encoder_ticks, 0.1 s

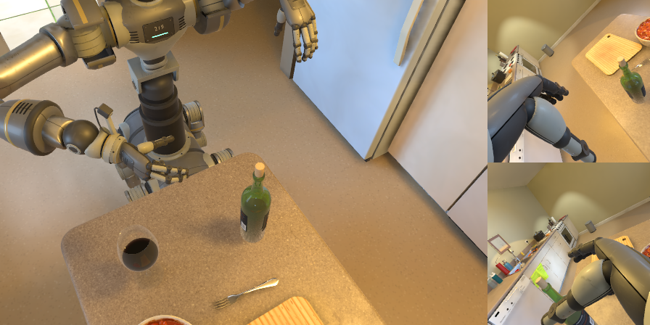R joints 110 69 -97 114 -86 11 -98, 596 -138 377, 12 97 -23, 99 -12 1, 81, tips 13 -11 103, 20 89 104, 5 90 105, -9 33 56, -18 33 50. L joints 136 50 -83 105 92 -97 55, 514 185 494, 0 0 -100, -100 0 0, 81, tips 13 10 103, 18 -89 104, 3 -89 105, -11 -90 102, -24 -88 86. Torso joints 261. Camera 1110 -290 1080, -50 31 -81, 49 87 3
3296,2833,942,3349,1074,2177,930,81,13,-11,103,20,89,104,5,90,105,-9,33,56,-18,33,50,3596,2616,1108,3242,3096,941,2675,81,13,10,103,18,-89,104,3,-89,105,-11,-90,102,-24,-88,86,261

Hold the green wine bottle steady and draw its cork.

3292,2827,941,3345,1067,2170,936,79,13,-6,104,20,81,105,5,84,105,-9,33,56,-18,33,50,3575,2638,1111,3266,3088,972,2702,81,13,10,103,18,-89,104,3,-89,105,-11,-90,102,-24,-88,86,261
